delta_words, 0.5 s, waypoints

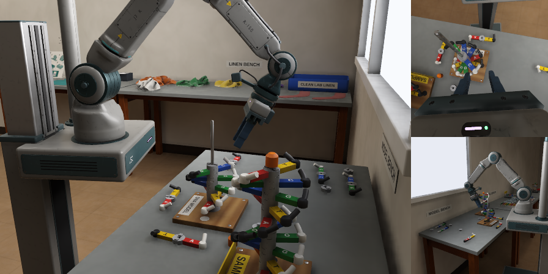R 87 283 940, -47 88 2, 4 0 100, 43. Base. Camera 1253, 0 28 96, 100 1 0

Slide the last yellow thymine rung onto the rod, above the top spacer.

R right 9 down 45 away 171 ccw 33
